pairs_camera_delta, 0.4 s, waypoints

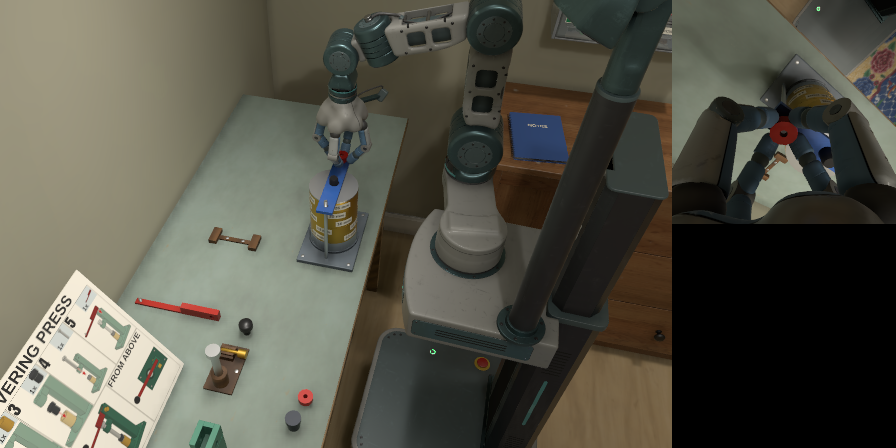R 13 -156 1349, 0 69 73, -33 69 -65, 23, tips 0 -21 156, 21 0 157, 0 21 156, -21 0 156. Base. Camera 1878, 0 -69 -73

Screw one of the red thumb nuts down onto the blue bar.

position x=+0 y=-1 z=-1 rotation rx=-0.1 ry=+36.9 rz=+39.5 grip=-15 thumb thumb_x=+0 thumb_y=+14 thumb_z=-8 index index_x=-24 index_y=+0 index_z=-14 middle middle_x=+0 middle_y=-24 middle_z=-14 ring ring_x=+23 ring_y=+0 ring_z=-13 | base forward=+0 left=+0 turn_left=+0.0
